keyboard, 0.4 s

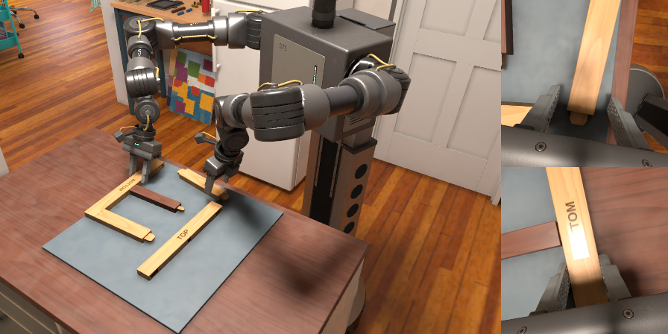R -322 805 1057, -17 93 -31, -87 0 49, 38. L -79 780 997, -23 96 19, 64 0 77, 62. Base. Camera 1690, 1 58 81, 100 -2 0

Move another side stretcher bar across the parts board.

R> x10 L> a6 f19 w4
